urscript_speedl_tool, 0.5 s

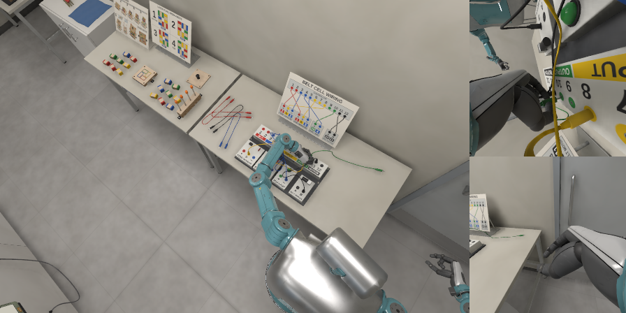R 666 1324 49, -51 71 49, 69 1 72, 8, tips 15 30 124, 16 64 126, 6 43 74. L 259 1484 619, 73 62 28, -33 -4 94, 2, tips 17 -35 106, 18 -57 108, 6 -45 62. Base. Camera 2387, -12 91 39, 99 13 0

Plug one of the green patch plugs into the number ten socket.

speedl(in_tool([0.000, 0.000, 0.000, 0.00, 0.00, 0.00]), a=5) # right
rq_move(233) # right
set_thumb([0.000, 0.000, 0.000]) # right
set_index([0.000, 0.000, 0.000]) # right
set_middle([0.000, 0.000, 0.000]) # right
speedl(in_tool([0.007, 0.000, 0.005, 0.00, -0.01, 0.00]), a=5) # left
rq_move(255) # left
set_thumb([0.001, -0.003, -0.003]) # left
set_index([0.002, 0.004, -0.002]) # left
set_middle([0.000, 0.000, 0.000]) # left
set_base([0.000, 0.000, 0.000])
